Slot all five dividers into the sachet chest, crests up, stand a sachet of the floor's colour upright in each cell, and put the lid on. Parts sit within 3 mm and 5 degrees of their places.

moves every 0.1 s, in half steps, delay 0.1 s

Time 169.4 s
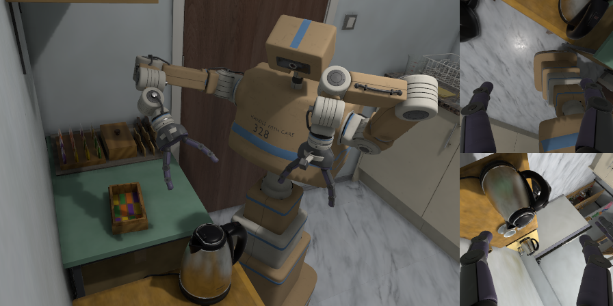C532 R489652461559553439580449533126t500426646i500574647e444622560 L570649445500600500417500556126t500575646i500426647e624579454

R497438479445490471500e487580518
R556408494450468455500e502582483
R596382518456446440500e517580452
R596374546456434433500e529588436
R563376573451432431500e538592436
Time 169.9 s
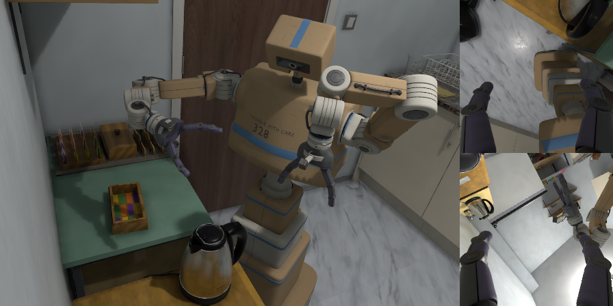C532 R503626462588495453537446575126t500425646i500574647e445642555 L570649445500600500417500556126t500575646i500426647e624579454

R522386595436434430500e551600435
R490410606412446432500e568602433
R482438601392470436500e581592431
R489464579392496441500e581570435
R494476563400514439500e577550441
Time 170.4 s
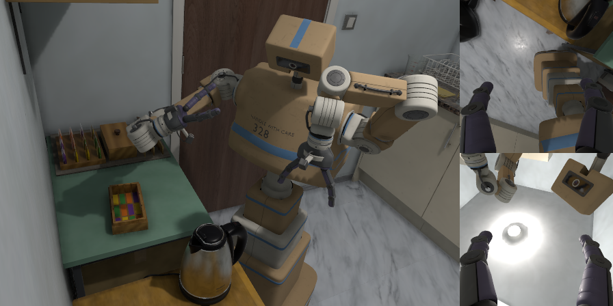C532 R502604488576437517491515598126t500425646i500574647e461666541 L570649445500600500417500556126t500575646i500426647e624579454

R490484556406524433500e578540446
R483492553414530426500e579534452
R473504551420534416500e583532456
R462514548427540408500e584528463
R442524552431550394500e584524470
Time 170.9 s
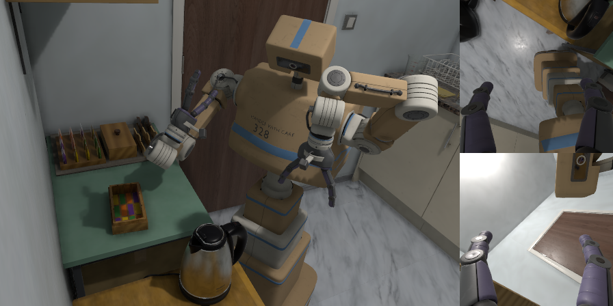C532 R495604502538425554550566556126t500425646i500574647e481676530 L570649445500600500417500556126t500575646i500426647e624579454

R410528568434568388500e571520479
R379520587445580405500e536514494
R365512606460584426500e503510505
R363514625468586438500e488508511
R376524639470586441500e485508515
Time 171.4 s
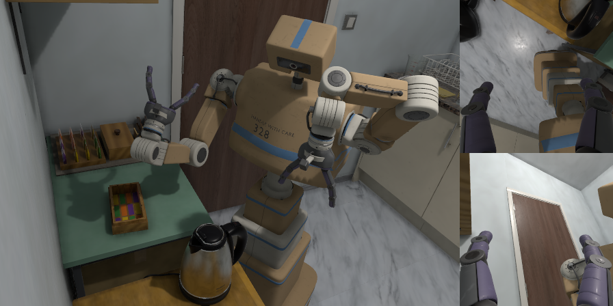C532 R463609526528432567595512473126t500425646i500574647e488681531 L570649445500600500417500556126t500575646i500426647e624579454

R398536650471582443500e485508515
R416548663468582442500e488510516
R442558664469578444500e493508516
R465568672466580443500e493508516
R486572670464576447500e491504512
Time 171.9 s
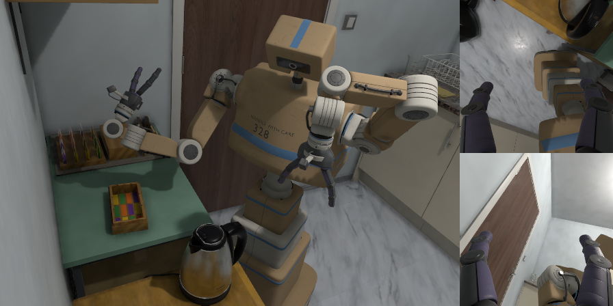C532 R444623567542429557542460419126t500425646i500574647e483684537 L570649445500600500417500556126t500575646i500426647e624579454

R482564679452564446500e470482500
R453540672435528456500e443440479
R428528642423492476500e425404464
R417536611417474498500e428380464
R423552588413470511500e435374474
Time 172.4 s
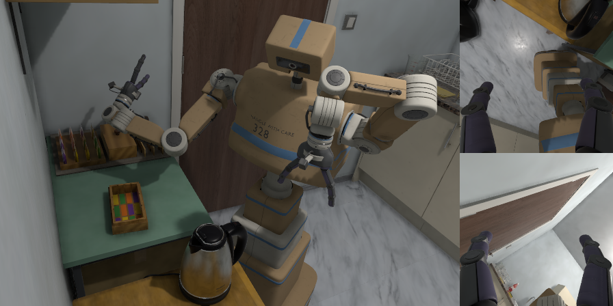C532 R429637608534454582506414449126t500425646i500574647e469669534 L570649445500600500417500556126t500575646i500426647e624579454

R433568564412470519500e444382485
R439580538411474524500e451380495
R447586511410480527500e459382504
R456584486410488531500e466382517
R472570470415496533500e471392523
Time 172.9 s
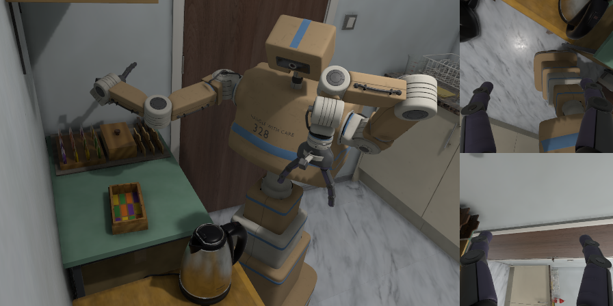C532 R413661616517532593530408526126t500425646i500574647e456639535 L570649445500600500417500556126t500575646i500426647e624579454

R488554470420506533500e480398529 Le496502500
R504542477424516535500e485404535
R514534488430524534500e488412541
R519526494436528533500e491416546
R524526494441530530500e494430547
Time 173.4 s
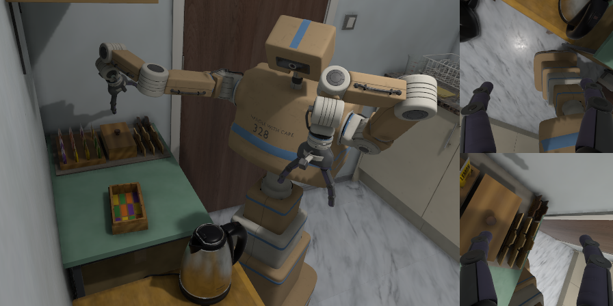C532 R412675609509586551560455566126t500425646i500574647e452615544 L570648445500600500417500556126t500575646i500426647e624579454

R521522488447528529500e497440545
R518520483453526526500e502446540
R516518480458526523500e503452539
R514514479460524519500e503460539
R511510478466520517500e504464537
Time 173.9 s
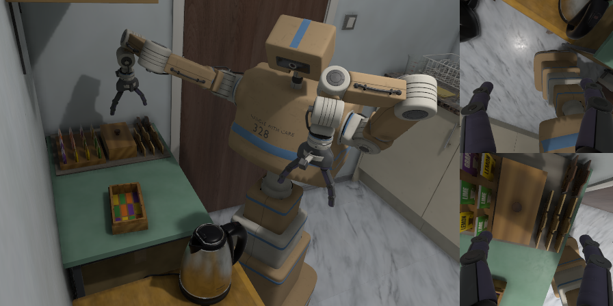C532 R416681603494599510581499558126t500425646i500574647e453602555 L570649445500600500417500556126t500575646i500426647e624579454

R510508481469518515500e504470532
R510506481473518513500e504476528
R508504482478516510500e504482523
R507502484482512508500e503484519
R505500488488508507500e503488514
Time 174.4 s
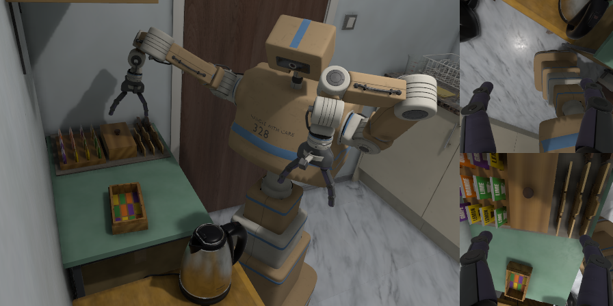C532 R417683598483598488588520543126t500425646i500574647e454595563 L570649445500600500417500556126t500575646i500426647e624579454

R504500491491506505500
R504498495493504504500
hold
R504496500
hold
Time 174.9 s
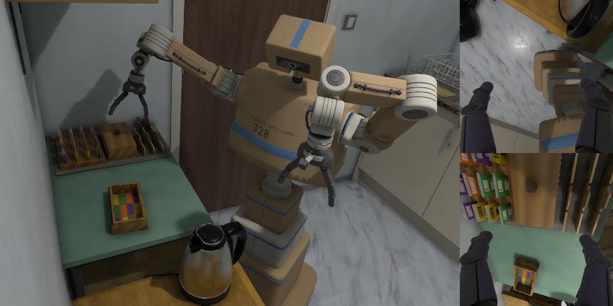C532 R417684596480597484589524539126t500425646i500574647e454594565 L570649445500600500417500556126t500575646i500426647e624579454

hold
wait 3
R505494502
hold
hold
hold
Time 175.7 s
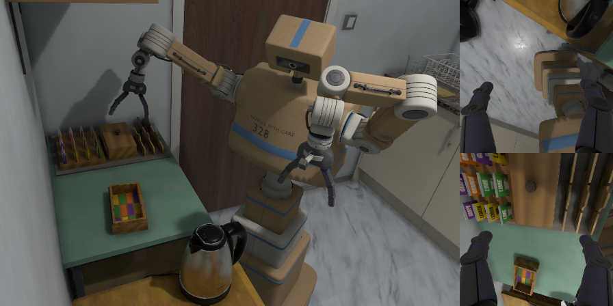C532 R418683596480597484589524539126t500425646i500574647e454594565 L570649445500600500417500556126t500575646i500426647e624579454

R505504504501500497500t500512500i500488500
R506512511503500496500e497502506
R507518512504500495500t500511500i500489500e498500508
R507518512504500495500t500507499i500490499e497502506
R508518514504500495500t500506500i500489500e493510504
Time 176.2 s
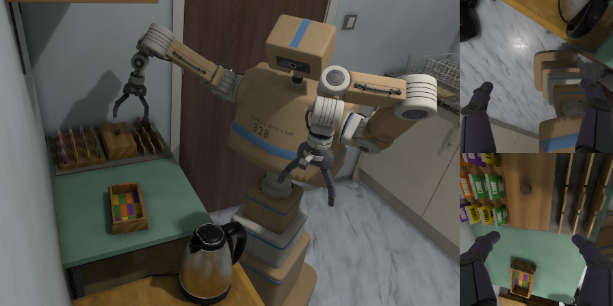C532 R419687599484598486589520540104t500439646i500560647e453594566 L570649445500600500417500556126t500575646i500426647e624579454

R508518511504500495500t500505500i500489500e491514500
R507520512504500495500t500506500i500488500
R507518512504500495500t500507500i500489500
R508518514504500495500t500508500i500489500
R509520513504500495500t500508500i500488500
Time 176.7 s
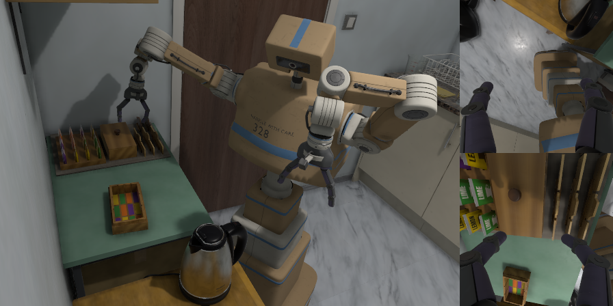C532 R420693602489599490590514541077t500449646i500543647e451598567 L570649445500600500417500556126t500575646i500426647e624579454

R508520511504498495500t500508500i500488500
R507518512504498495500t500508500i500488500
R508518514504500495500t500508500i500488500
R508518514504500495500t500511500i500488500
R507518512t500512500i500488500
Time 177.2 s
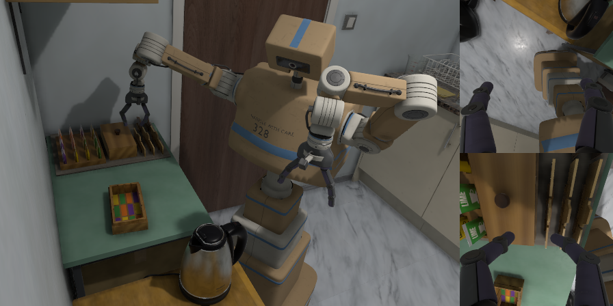C532 R422700605493600494590509542046t500462646i500525647e448603568 L570649445500600500417500556126t500575646i500426647e624579454

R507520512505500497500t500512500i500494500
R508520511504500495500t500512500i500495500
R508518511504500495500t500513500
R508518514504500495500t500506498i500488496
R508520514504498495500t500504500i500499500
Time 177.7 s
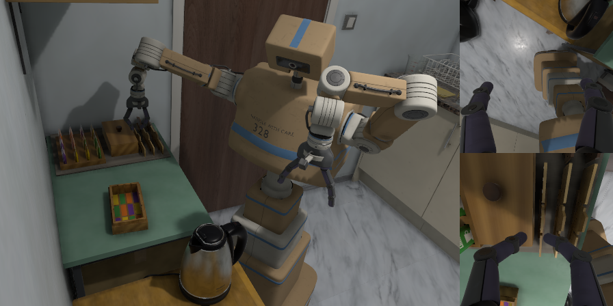C532 R423706609498600497591503542018t500481646i500516646e446608569 L570649445500600500417500556126t500575646i500426647e624579454

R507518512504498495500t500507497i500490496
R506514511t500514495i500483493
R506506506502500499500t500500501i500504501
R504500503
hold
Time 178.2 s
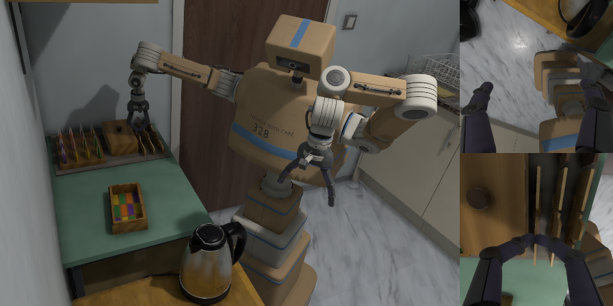C532 R424709611500600500590500543009t500485645i500511645e445610570 L570649445500600500417500556126t500575646i500426647e624579454

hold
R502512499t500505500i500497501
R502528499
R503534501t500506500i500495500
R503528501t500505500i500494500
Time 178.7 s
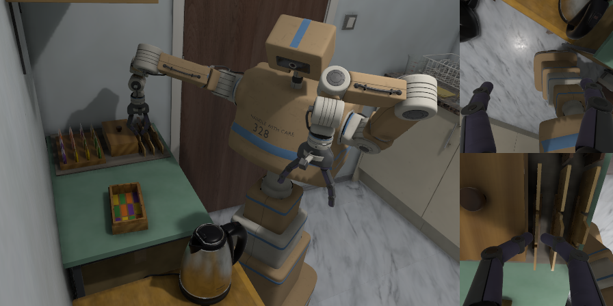C532 R424714611500600499590500543006t500490646i500512647e444614571 L570649445500600500417500556126t500575646i500426647e624579454

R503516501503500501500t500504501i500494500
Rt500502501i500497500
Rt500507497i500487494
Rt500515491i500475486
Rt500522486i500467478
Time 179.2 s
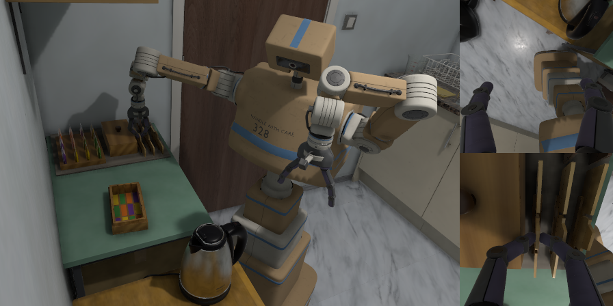C532 R424717611500600501590500543000t500493646i500509647e443615570 L570649445500600500417500556126t500575646i500426647e624579454

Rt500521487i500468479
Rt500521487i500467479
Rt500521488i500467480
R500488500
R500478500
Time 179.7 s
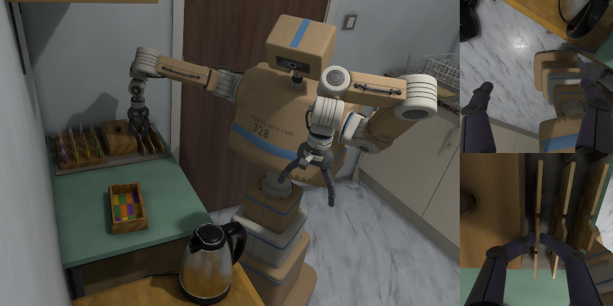C532 R424716611500600501590500543000t500494645i500509646e443615570 L570649445500600500417500556126t500575646i500426647e624579454

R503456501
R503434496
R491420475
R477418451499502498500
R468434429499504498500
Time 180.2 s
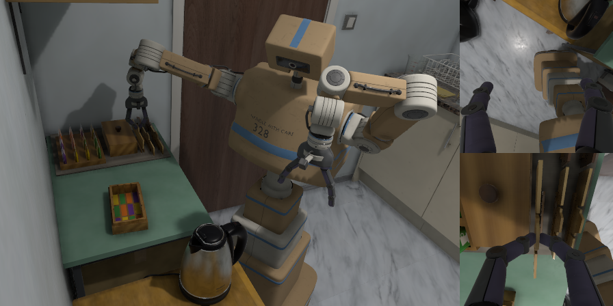C532 R421700605500600501590500543000t500494645i500509646e448605564 L570649445500600500417500556126t500575646i500426647e624579454

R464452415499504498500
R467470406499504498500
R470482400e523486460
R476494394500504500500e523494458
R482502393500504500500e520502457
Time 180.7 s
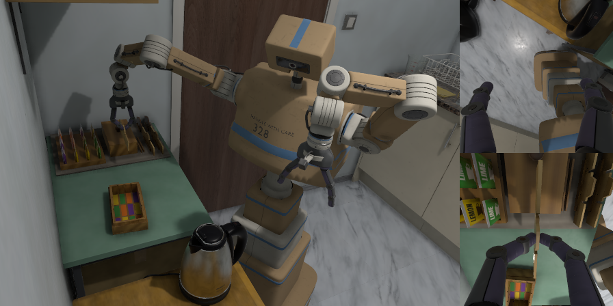C532 R412693580501600501592498539000t500494645i500509646e455600553 L570649445500600500417500556126t500575646i500426647e624579454

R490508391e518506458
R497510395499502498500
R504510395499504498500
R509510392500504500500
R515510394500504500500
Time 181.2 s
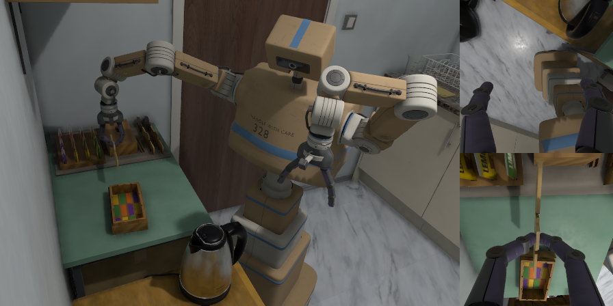C532 R411697551503600502593497536000t500494645i500509646e460602542 L570649445500600500417500556126t500575646i500426647e624579454

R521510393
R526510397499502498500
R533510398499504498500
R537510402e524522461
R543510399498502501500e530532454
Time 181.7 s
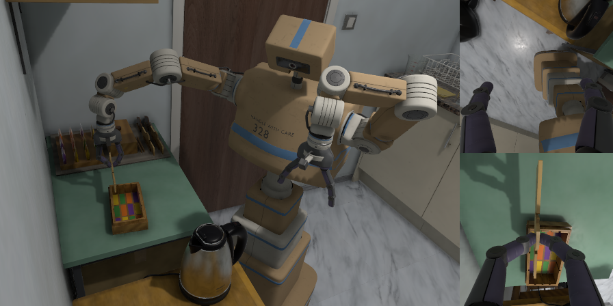C532 R418700522504600502594496534000t500494645i500509646e466606532 L570649445500600500417500556126t500575646i500426647e624579454

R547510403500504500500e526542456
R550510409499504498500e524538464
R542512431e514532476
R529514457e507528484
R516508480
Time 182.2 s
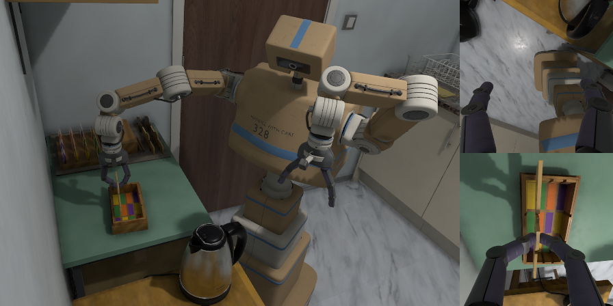C532 R428704501504600502595495532000t500494645i500509646e473614523 L570649445500600500417500556126t500575646i500426647e624579454

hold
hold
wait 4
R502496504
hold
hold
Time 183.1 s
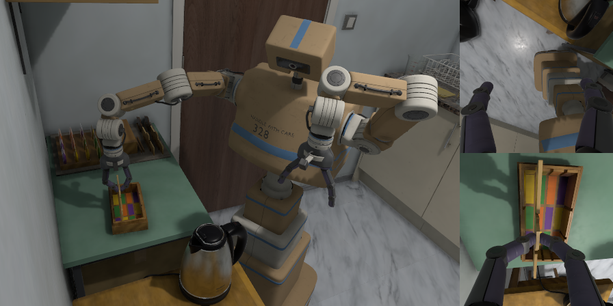C532 R429705501505600502595495532000t500494645i500509646e473615523 L570649445500600500417500556126t500575646i500426647e624579454

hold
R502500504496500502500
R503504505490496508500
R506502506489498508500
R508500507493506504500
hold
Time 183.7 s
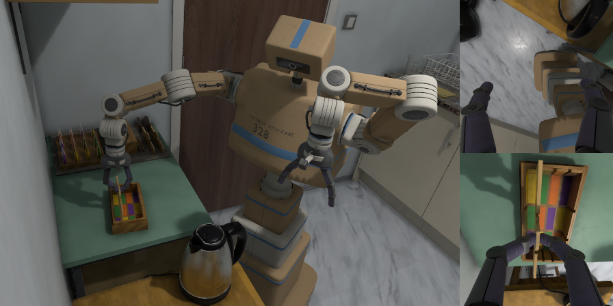C532 R429706501501600496595501532000t500494645i500509646e477613520 L570649445500600500417500556126t500575646i500426647e624579454

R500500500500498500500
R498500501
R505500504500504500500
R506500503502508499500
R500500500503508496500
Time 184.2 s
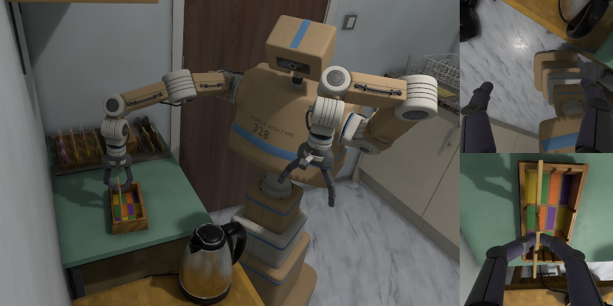C532 R429707502501600495595501530000t500494645i500509646e477614520 L570649445500600500417500556126t500575646i500426647e624579454

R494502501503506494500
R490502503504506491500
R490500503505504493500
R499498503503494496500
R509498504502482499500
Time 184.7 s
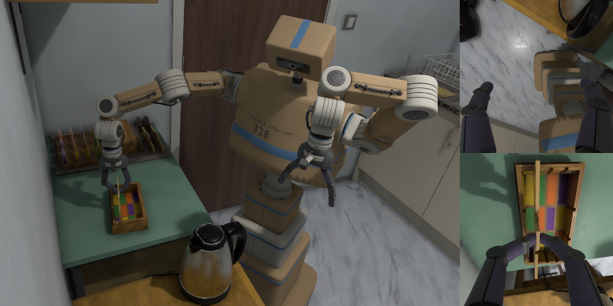C532 R427707501506600499596494526000t500494645i500509646e470616524 L570649445500600500417500556126t500575646i500426647e624579454

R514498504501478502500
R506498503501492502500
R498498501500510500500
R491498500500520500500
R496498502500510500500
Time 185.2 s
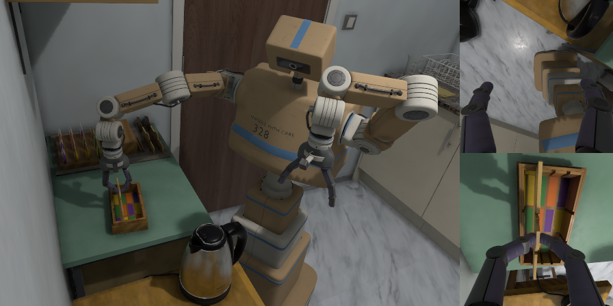C532 R428708501506600500595494532000t500494645i500509646e471617523 L570649445500600500417500556126t500575646i500426647e624579454

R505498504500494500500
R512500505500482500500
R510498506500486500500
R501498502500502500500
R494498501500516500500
